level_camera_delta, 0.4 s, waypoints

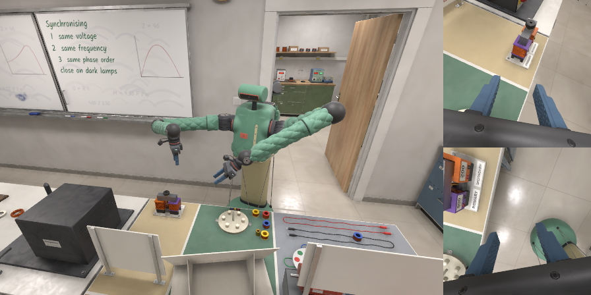R -293 684 1180, -1 100 -1, -36 1 93, 55. L -36 694 993, -79 61 -7, -9 0 100, 50. Base. Camera 933, 0 45 89, 100 1 0

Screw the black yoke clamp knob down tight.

R503496521501493499500 L500501500 B500500500
